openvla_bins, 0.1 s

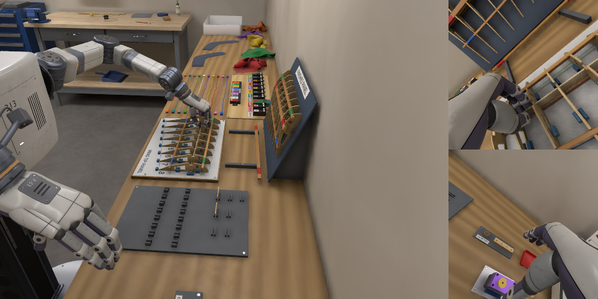R -221 146 481, -1 85 53, 100 4 -6, 96, tips 15 -12 123, 21 106 124, 4 106 125, -13 107 122, -28 104 102. L -93 -94 1289, 4 83 56, -99 -3 11, 0, tips 15 -40 124, 24 -55 125, 6 -54 125, -10 -43 56, -22 -41 51. Base. Camera 646, 1 -84 -54

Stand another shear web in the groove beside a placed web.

128 128 128 128 128 128 255 128 128 128 128 128 128 128 128 128 128 128 128 128 128 128 128 128 128 128 128 128 15 128 130 128 128 126 128 128 127 128 128 128 128 128 128 128 128 128 128
